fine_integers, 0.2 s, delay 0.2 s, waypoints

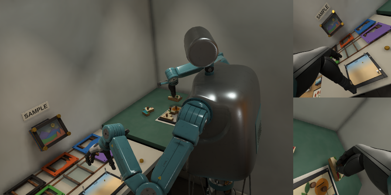R 420 -477 964, -4 -8 -100, 35 -93 7, 7, tips 15 36 124, 24 56 126, 6 60 125. L 441 324 1008, 0 0 -100, -100 0 0, 96, tips 15 12 123, 21 -106 124, 4 -106 125. Base. Camera -232 1079 1787, 43 -79 -44, -90 -43 -11
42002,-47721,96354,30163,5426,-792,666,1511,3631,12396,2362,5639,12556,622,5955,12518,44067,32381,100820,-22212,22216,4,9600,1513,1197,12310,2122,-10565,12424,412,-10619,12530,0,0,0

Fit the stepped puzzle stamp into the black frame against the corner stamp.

38173,-38440,96221,30236,5416,-917,0,1490,3857,12380,2311,5446,12491,621,5755,12418,44071,32346,100752,-22212,22220,-7,9600,1513,1196,12310,2122,-10565,12425,412,-10618,12530,40,18,8
